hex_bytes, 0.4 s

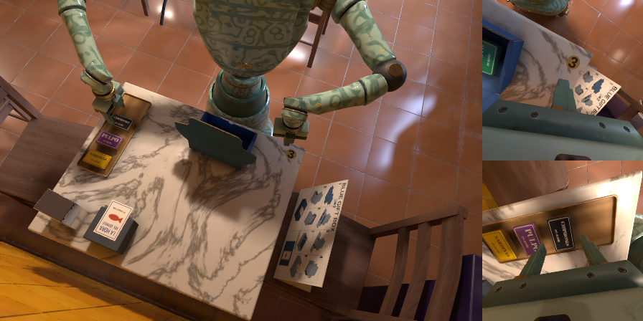R -373 1024 614, 0 100 -1, 34 1 94, 67. L 246 980 499, 10 100 -1, 98 -10 -14, 0. Base. Camera 1857, 8 92 39, 100 -8 0

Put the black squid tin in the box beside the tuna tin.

8087EE9DD80080085563E800800800800800800FFF800800800
